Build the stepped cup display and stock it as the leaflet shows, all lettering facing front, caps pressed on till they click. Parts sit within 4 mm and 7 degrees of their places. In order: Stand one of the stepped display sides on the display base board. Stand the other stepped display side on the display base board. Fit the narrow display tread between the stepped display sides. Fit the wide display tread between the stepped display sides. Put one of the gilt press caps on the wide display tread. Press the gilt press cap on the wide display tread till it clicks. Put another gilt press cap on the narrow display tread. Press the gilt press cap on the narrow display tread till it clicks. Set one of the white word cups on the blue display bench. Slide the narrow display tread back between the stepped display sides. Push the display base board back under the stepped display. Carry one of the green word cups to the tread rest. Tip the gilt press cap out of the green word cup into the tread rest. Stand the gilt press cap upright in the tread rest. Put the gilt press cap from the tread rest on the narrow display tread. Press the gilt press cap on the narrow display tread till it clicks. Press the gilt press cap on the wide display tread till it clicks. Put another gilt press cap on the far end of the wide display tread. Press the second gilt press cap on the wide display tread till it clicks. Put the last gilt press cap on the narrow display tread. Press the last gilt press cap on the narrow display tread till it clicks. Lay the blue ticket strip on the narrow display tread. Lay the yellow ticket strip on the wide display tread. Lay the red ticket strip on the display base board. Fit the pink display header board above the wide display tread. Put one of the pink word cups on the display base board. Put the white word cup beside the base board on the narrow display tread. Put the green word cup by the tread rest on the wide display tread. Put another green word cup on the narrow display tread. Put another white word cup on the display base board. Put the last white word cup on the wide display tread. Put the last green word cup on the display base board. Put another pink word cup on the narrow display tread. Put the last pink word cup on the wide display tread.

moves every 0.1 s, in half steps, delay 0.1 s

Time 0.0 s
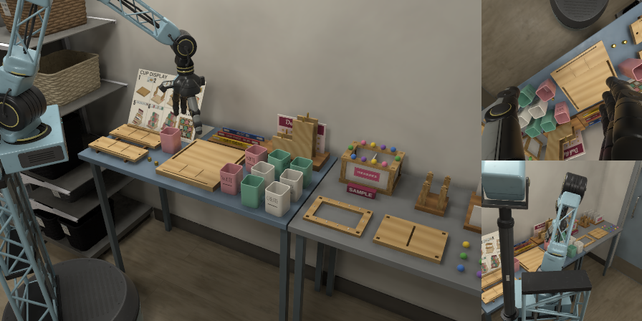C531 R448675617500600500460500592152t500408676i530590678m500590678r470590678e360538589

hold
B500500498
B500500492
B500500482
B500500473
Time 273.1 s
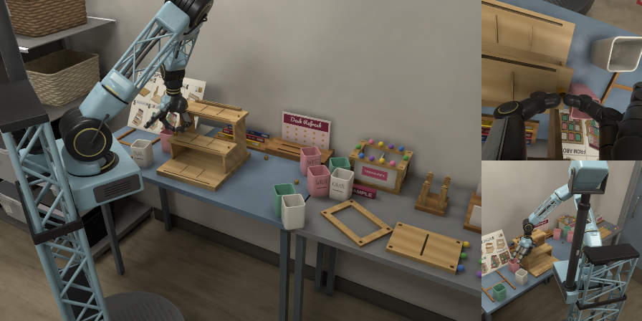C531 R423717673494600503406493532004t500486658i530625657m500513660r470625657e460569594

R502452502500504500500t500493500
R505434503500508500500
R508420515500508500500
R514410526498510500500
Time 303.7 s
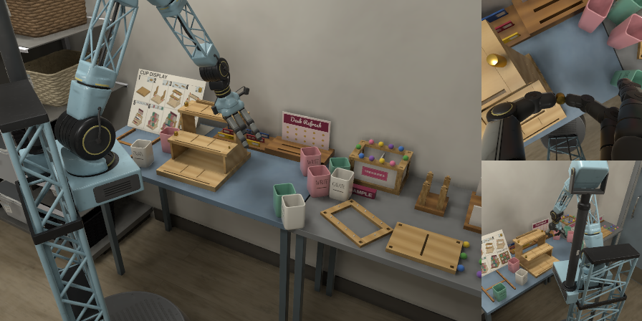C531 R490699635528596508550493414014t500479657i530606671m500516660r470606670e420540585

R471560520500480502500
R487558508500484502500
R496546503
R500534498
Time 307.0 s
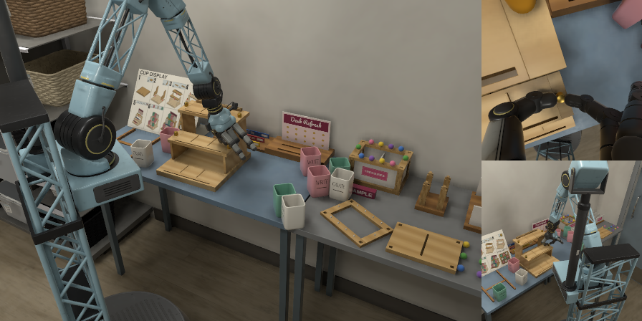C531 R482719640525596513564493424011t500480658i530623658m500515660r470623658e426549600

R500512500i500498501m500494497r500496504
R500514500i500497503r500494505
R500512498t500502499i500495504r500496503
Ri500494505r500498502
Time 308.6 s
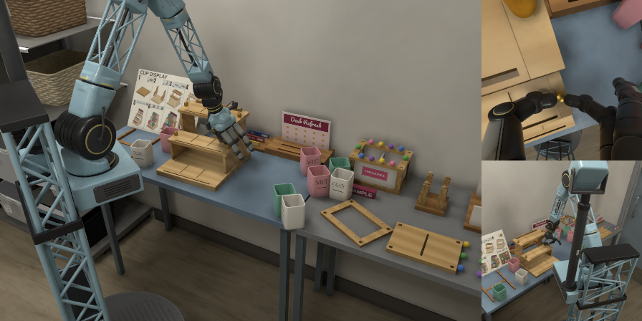C531 R482718640525596513564493424009t500480658i530600674m500513660r470602673e426548599

Ri500506496r500504497
Ri500507496r500505497
Ri500506497m500499500r500505497
Rt500502500i500505498m500499500r500504498
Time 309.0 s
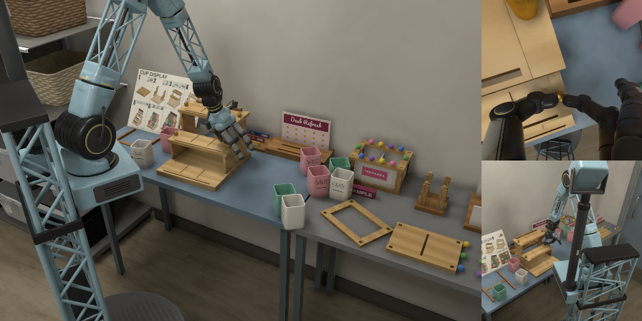C531 R482717640525596513564493424005t500482657i530605671m500510659r470605671e425548599

R500504500r500503498
R500508500i500501499m500498500
R500510498i500501499r500501499
R500512498
hold
R500512498r500501500
hold
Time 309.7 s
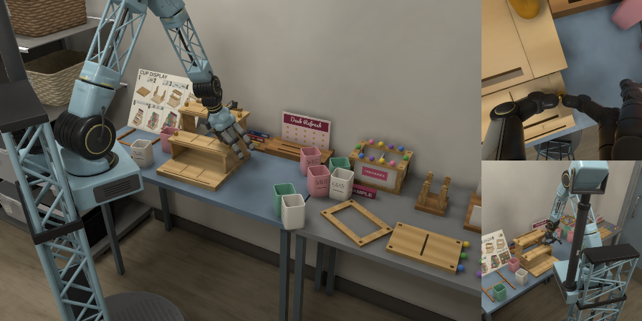C531 R482718641525596513564494424003t500483657i530610668m500510658r470610668e425548599

hold
R502512498i500502499m500500501r500501499
Rt500497501i500507495m500505502r500507495
Rt500494501i500512491m500510502r500512490
Rt500493502i500512490m500511503r500513490
Rt500494501m500513504
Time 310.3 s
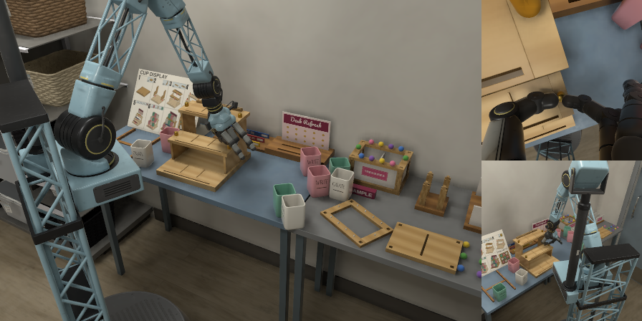C531 R482718641525596513564494424006t500481657i530616664m500511656r470616664e426548599

Rt500497501m500513506
Rm500512506
Rm500502501
R498496500m500498499
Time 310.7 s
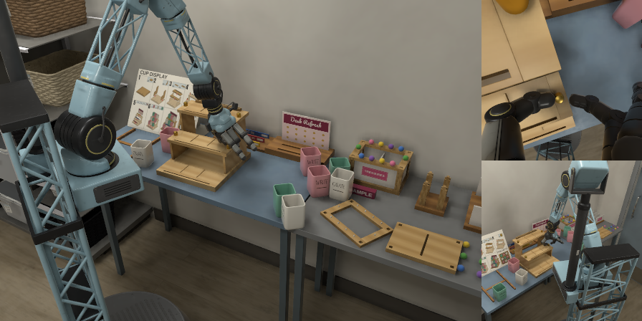C531 R482719640525596513564493424024t500476658i530624657m500524661r470625657e426549600

R500490500m500496499
R500484500
R500484500
R500488500
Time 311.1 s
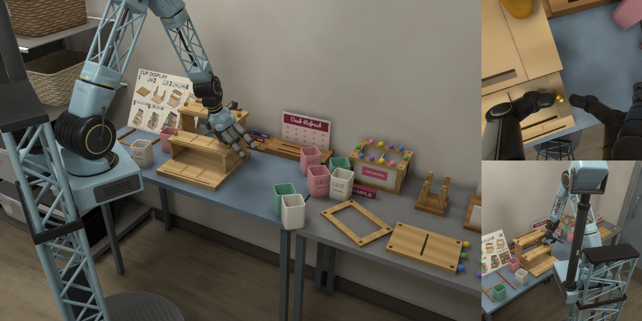C531 R482717640525596513564493424023t500476658i530624657m500522660r470625657e425548599

hold
hold
hold
hold
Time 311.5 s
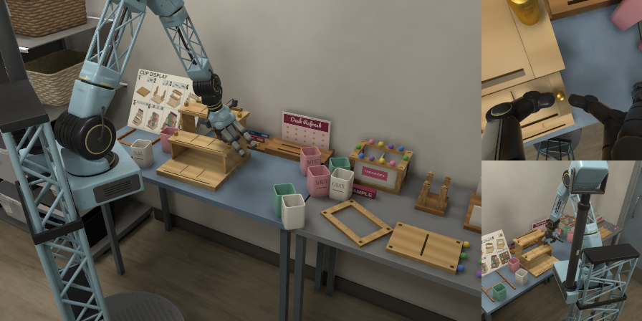C531 R482716640525596513564493424022t500476658i530624657m500522660r470625657e425547597

hold
hold
R500498500t500503500m500496500
Rt500504500m500495500
Rt500504500m500495500
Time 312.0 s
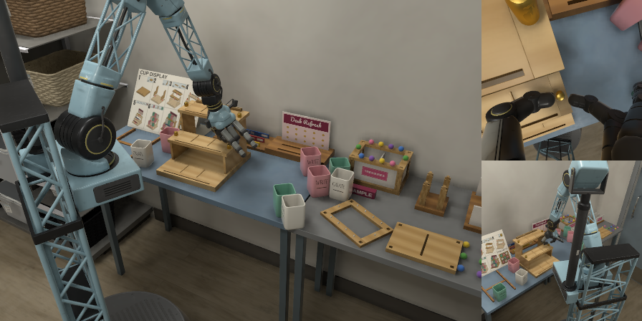C531 R482716640525596513564493424021t500476658i530624657m500521660r470625657e425547597

Rt500504500m500495500
R500502498t500504500m500495500
R500506498t500504500m500495500
R500510500t500504499m500495500
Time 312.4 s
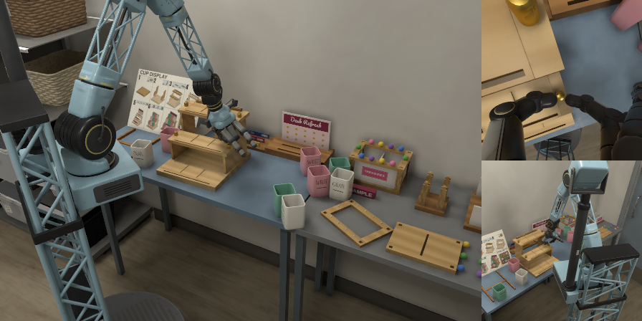C531 R482716640525596513564493424010t500481659i530624657m500515660r470625657e425547597

R500512500t500505499m500495500
R500514500m500495500
R500518500t500504500
R500520500
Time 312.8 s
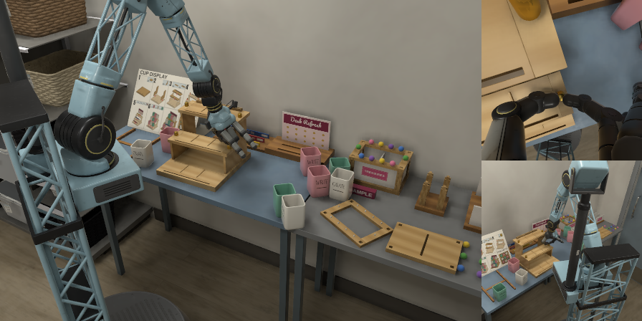C531 R482717640525596513564493424004t500484658i530624657m500511660r470625657e425548599

hold
hold
R502502498t500497500m500505500
R502482498498498502500t500492501m500510500
R504458499498490502500t500490501m500513500
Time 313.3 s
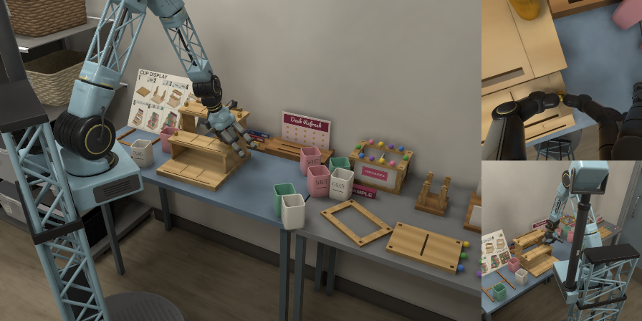C531 R482717640525596513564493424003t500484658i530624657m500511660r470625657e425548598

R506438497497482505500t500494500m500507500
R509430495495478507500t500498500m500501500e511468418
R515426494495476509500e504470425
R523424491495472511500e499476436
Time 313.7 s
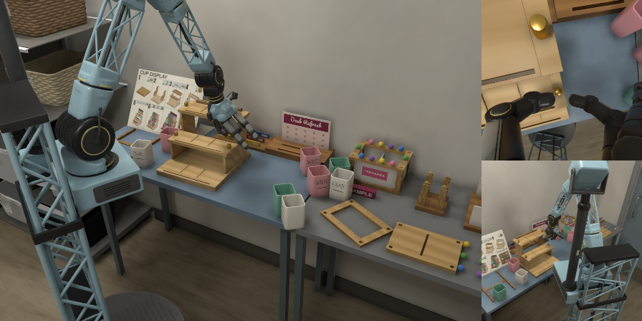C531 R483706640521597513572493431022t500477658i530624657m500522660r470625657e426542585

R538428481493468511500e501484449
R557442474491468511500e514494458
R574468465491466511500e544510468
R587498458489466510500e567526476
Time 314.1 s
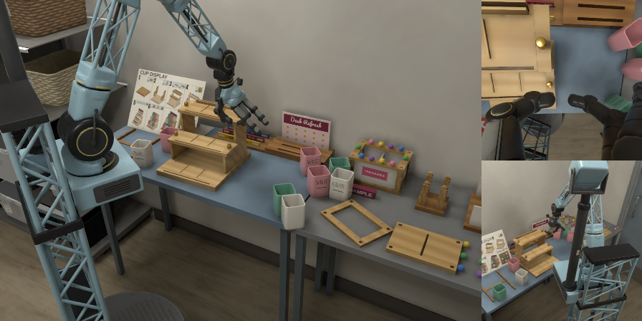C531 R490692636512599512586495449020t500477658i530624657m500521660r470625657e427538574

R589522455489464510500e581538487
R583536458489466508500
R574548464489466506500
R561556471489470506500
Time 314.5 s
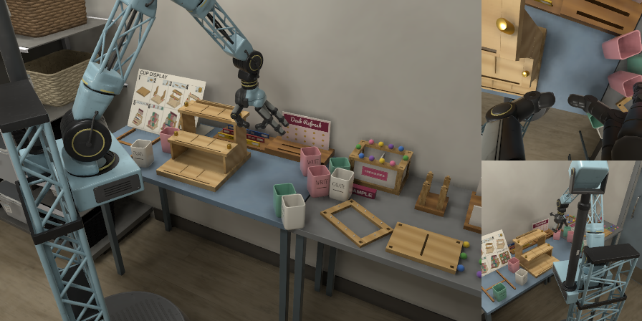C531 R510695627503600505597499476020t500477658i530624657m500521660r470625657e446548571

R536550483492478503500
R515534492496486501500
R502514498498494498500
hold
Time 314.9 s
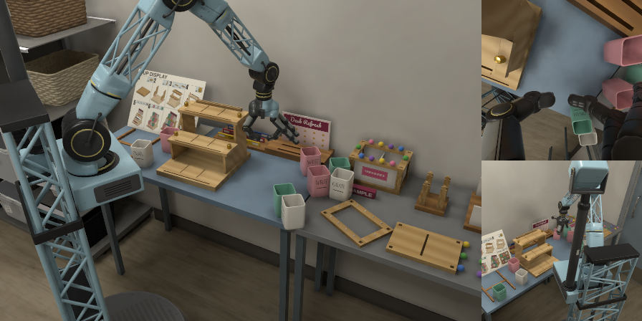C531 R516704623499600501599501490020t500477658i530624657m500521660r470625657e453553572

hold
hold
Rt500499501m500501502r500499501
Rt500489510i500494505m500508507r500493505
Rt500468520i500483513m500535519r500482513
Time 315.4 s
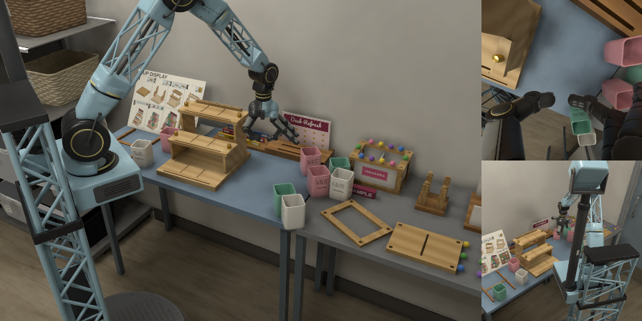C531 R516705623500600500600500490021t500477658i530624657m500521660r470625657e453553573

Rt500447519i500474517m500556518r500473517
Rt500443509i500472516m500554510r500474515
Rt500461500
Rt500480497i500490505m500515498r500491504
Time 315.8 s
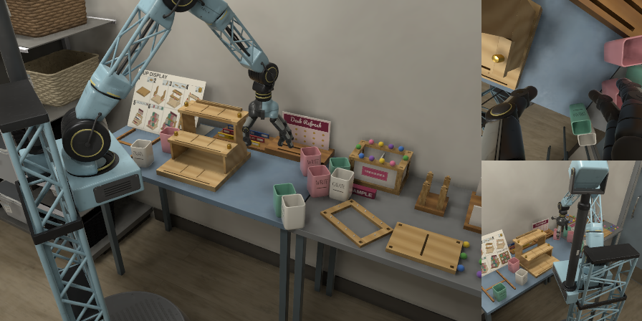C531 R516705623500600500600500490132t500423680i530597675m500578681r470597675e453553573

Rt500490497m500509498
hold
R500500502500498500500t500499498i500496500m500499499r500497500
R503502510500494500500t500504499i500493500m500494499r500494500
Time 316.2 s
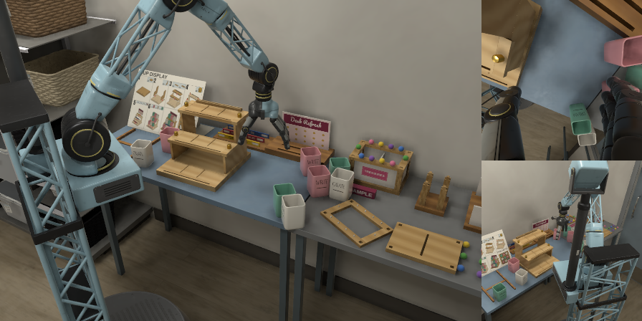C531 R516705623500600500600500490152t500409677i530591678m500589679r470591678e453553573

R508504515500490500500t500508500i500491500m500490500r500491500
R511504519500490500500t500510500i500490500m500490500r500490500
R511504521500488500500t500510500i500490500m500490500r500490500
R513502524500484500500t500509500i500490500m500490500r500490500
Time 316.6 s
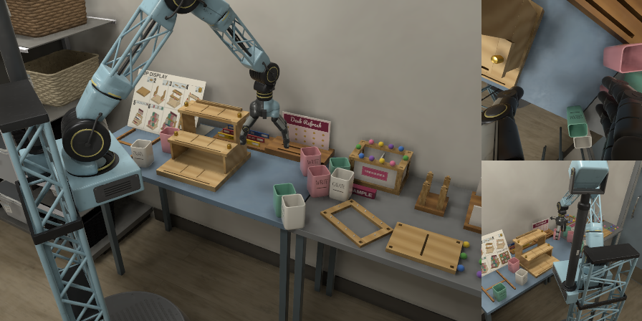C531 R518705626500600500600500496139t500416676i530580678m500579678r470581678e455555574

R514504528500482500500t500507500i500490500m500489500r500489500
R516506530500482500500t500506500i500489500m500489500r500489500
R516506530500482500500t500506499i500489500m500489500r500489500
R516506530502482500500t500507499i500489500m500489500r500489500
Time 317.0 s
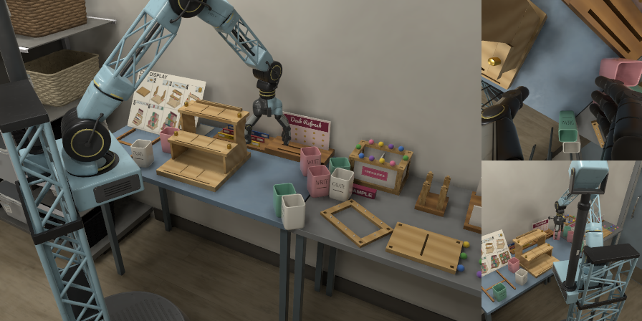C531 R520706632500600500600501508117t500426677i530568678m500566678r470568678e458558576

R516506530502482500500t500508499i500489500m500489500r500488500
R516504530500480498500t500509500i500488500m500489500r500488500
R516506530500480498500t500510500i500488500m500489500r500488500
R517506532500482500500t500510500i500488500m500488500r500488500
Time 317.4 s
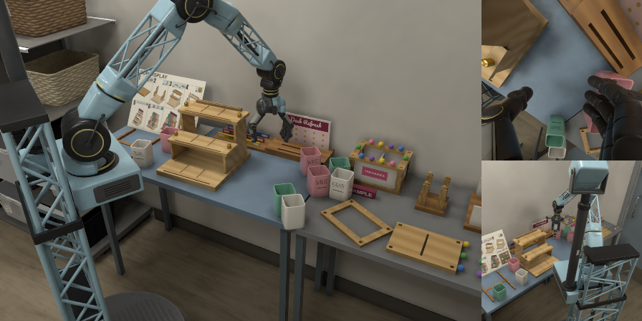C531 R524707638500600500598500522096t500434676i530554678m500553678r470554678e462562578

R516504530500482500500t500510500i500489500m500488500r500488500
R514506530500482500500t500510500i500489500m500488500r500488500
R515506532502480500500t500510500i500488500m500488500r500489500e521522503
R516508530502480500500t500511500i500494500m500494500r500495500e521524505
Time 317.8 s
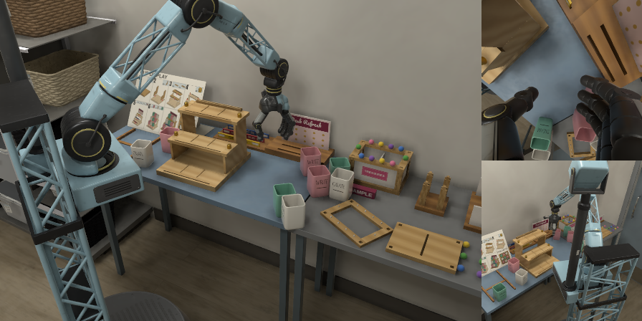C531 R528708646500600500593500537068t500446676i530539678m500538678r470538678e466568581

R518508528500482500500t500511500i500495500m500495500r500495500e517524508
R516508530500482498500t500512500i500496500r500496500
R514510530500482500500t500512500
R514510528500482500500t500501500i500498500m500498500r500499500
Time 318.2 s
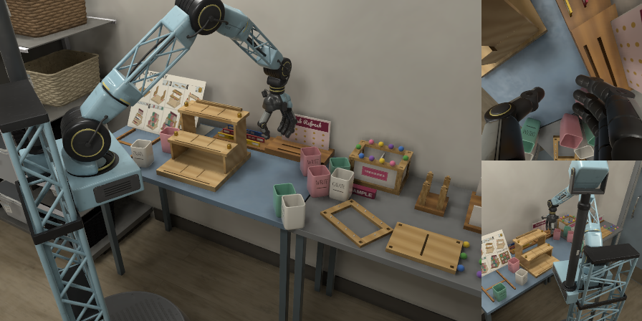C531 R531710652500600500587500549049t500458676i530532678m500531678r470532678e470574583

R516514528502480500500t500507498i500495499m500495499r500495499
R516514528502480498500t500502500i500499500m500500499r500499500
R514516526500482500500t500505500m500501500
R514518526500482500500t500501500i500501500m500501500r500501500
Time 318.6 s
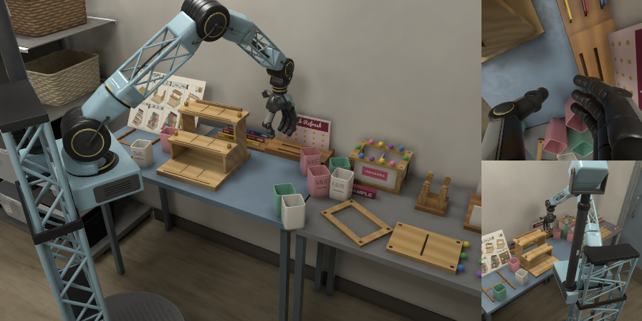C531 R535713658500600500579500561041t500464675i530529678m500529678r470529678e473580586

R512524525500482500500t500508498i500497499m500496499r500496499
R513524520500482498500t500502500i500501500m500501500r500501500
R511524521502482498500
R508526517502480500500
